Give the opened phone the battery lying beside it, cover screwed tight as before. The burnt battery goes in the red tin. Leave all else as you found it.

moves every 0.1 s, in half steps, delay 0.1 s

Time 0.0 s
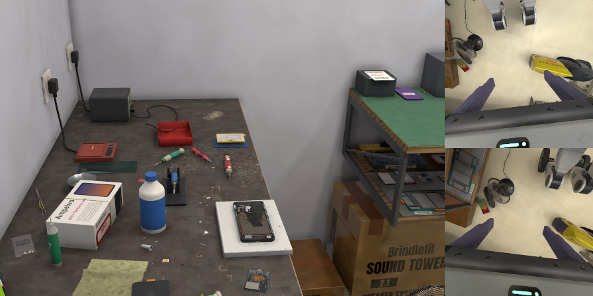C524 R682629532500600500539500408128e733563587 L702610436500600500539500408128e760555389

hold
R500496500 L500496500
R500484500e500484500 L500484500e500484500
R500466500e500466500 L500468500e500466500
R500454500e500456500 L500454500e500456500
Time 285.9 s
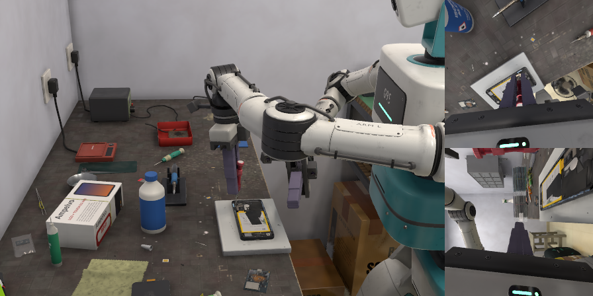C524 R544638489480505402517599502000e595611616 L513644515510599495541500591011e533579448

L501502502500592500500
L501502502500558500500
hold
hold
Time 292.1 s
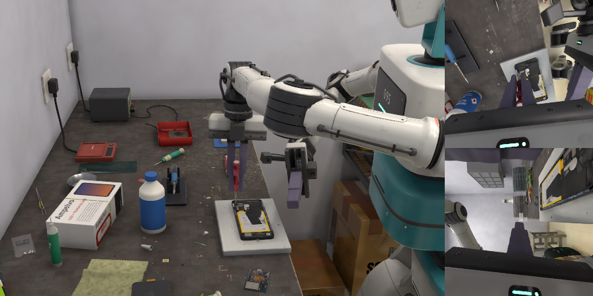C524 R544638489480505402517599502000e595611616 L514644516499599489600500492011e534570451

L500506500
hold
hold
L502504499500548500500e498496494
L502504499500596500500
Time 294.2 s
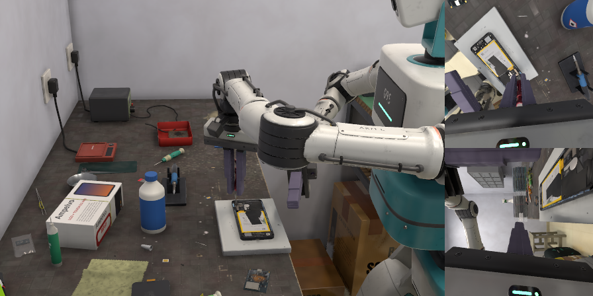C524 R544638489480505402517599502000e595611616 L514644514505599510411500545011e530576435

L498504501500616500500
L499504503500614500500e506502532
L499504503500614500500
L499504503501614502500
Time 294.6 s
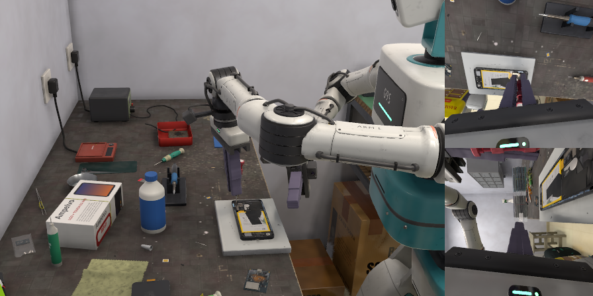C524 R544638489480505402517599502000e595611616 L513644515511599502477500597011e531578441

L500504504501614502500e507498534
L500504504500616500500
L501504502500616500500
L503504501500606500500e504496516
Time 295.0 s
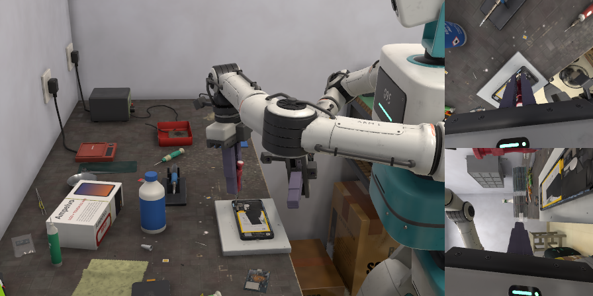C524 R544638489480505402517599502000e595611616 L513644516508599494561500580011e533578449

L503504501500566500500
hold
hold
hold
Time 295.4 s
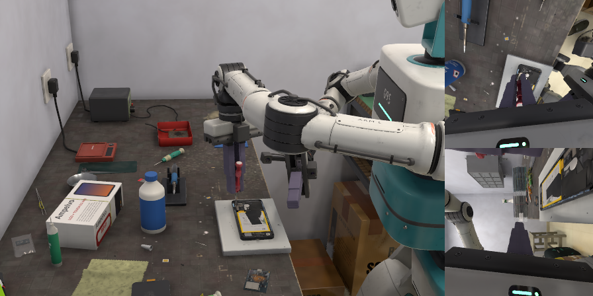C524 R544638489480505402517599502000e595611616 L514644516505599491587500550011e533577450

L500498500
L500492500500494500500
L499492498500452500500
L499496496500408500500e496500489
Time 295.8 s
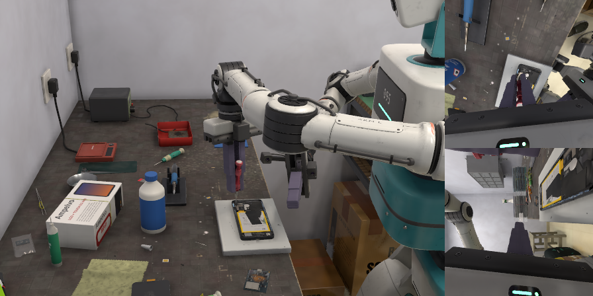C524 R544638489480505402517599502000e595611616 L514643516506599491583500556011e533577450

L499500496500390500500
L499500498500388500500
L499502498500388500500e494498468
L499500498500388500500
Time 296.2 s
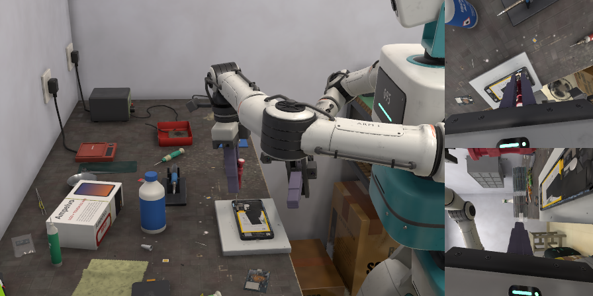C524 R544638489480505402517599502000e595611616 L514643515510599499514500599011e532578446

L501498497500386500500
L503500497500386500500e494496464
L503502497500386500500
L502500499499386498500
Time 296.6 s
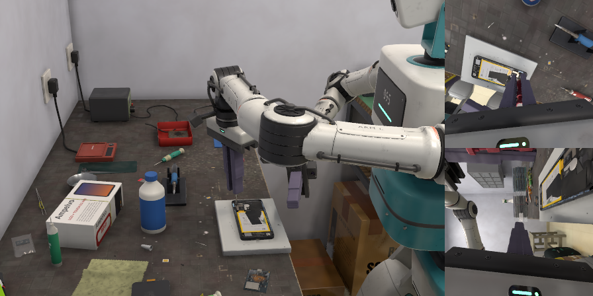C524 R544638489480505402517599502000e595611616 L514643514507599507433499574011e531577438

L503500501499386498500e499490481
L502500499500386500500
L502498499500388500500e501480491
L503500501499388498500
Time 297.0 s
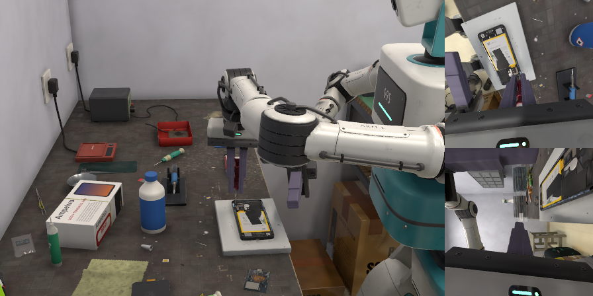C524 R544638489480505402517599502000e595611616 L514643514499599511400500496011e530575434

L503500501500386500500
L503500501500386500500
L501498504500386500500e505480524
L501500504500386500500
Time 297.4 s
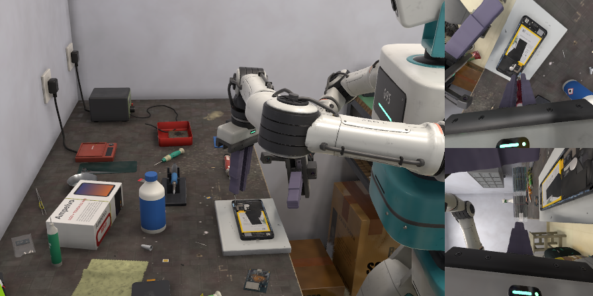C524 R544638489480505402517599502000e595611616 L515643515492599507438500421011e531572435

L501500502500386500500
L499500503500386500500
L499500503500386500500e508490531
L499500503500386500500
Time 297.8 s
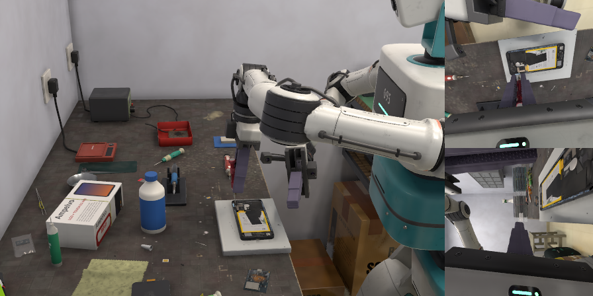C524 R544638489480505402517599502000e595611616 L515643515490599497521500402011e532569442

L498498501501386502500
L499500503501388502500e508498525
L499500503501388502500
L498500501500394500500
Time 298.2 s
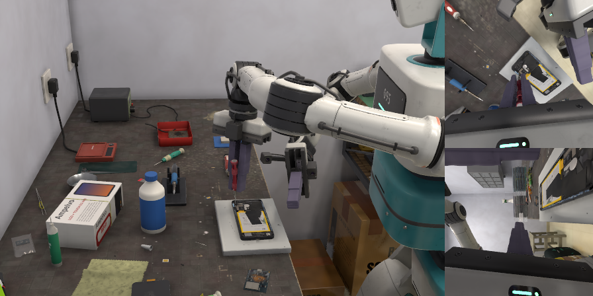C524 R544638489480505402517599502000e595611616 L514643516495599490589500454011e534568449

L498502501500436500500
L497506499501478502500
L500508500
L500508500
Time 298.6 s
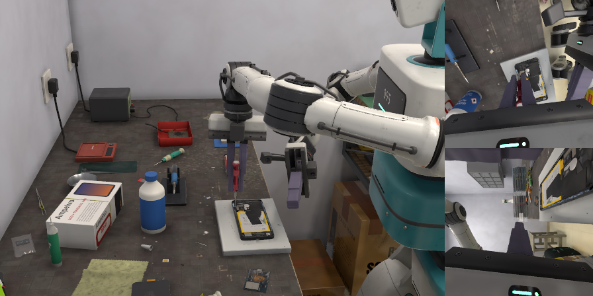C524 R544638489480505402517599502000e595611616 L514644516499599490600500493011e534569451

L500506500
hold
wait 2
L502504499499550498500e499498496
L502504499499598498500
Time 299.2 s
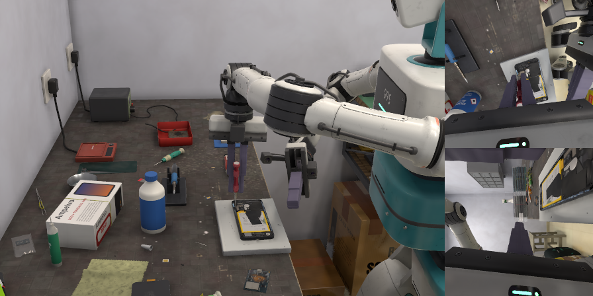C524 R544638489480505402517599502000e595611616 L514644516498599490599500487011e534570451

L504504499500614500500e494496479
L504504499499614498500
L501504497499614498500
L501504497499616498500e492504469
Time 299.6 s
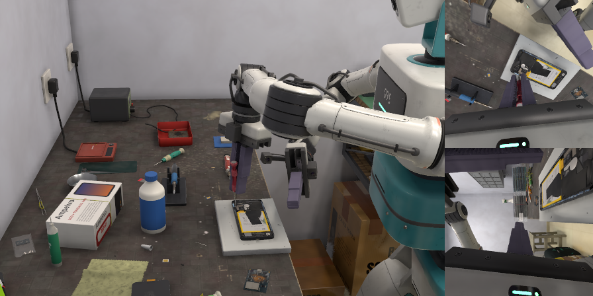C524 R544638489480505402517599502000e595611616 L515644515491599494556500417011e533569447

L501506497499616498500
L501506497499616498500
L499504498499616498500e494508470
L499504498500616500500
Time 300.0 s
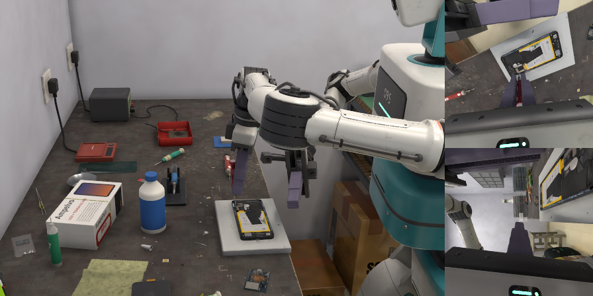C524 R544638489480505402517599502000e595611616 L515644515490599503472500404011e531570439

L499506496500616500500
L497506497500616500500e496516480
L497506499500614500500
L497506499498614501500
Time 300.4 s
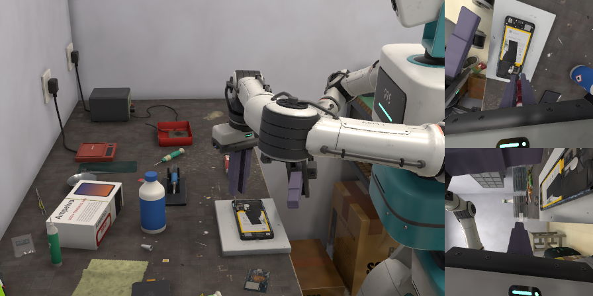C524 R544638489480505402516599502000e595611616 L515644514496599510408500461011e530573434

L498506501500616500500e500514504
L496506501500616500500
L496506501500616500500
L499504503500616500500
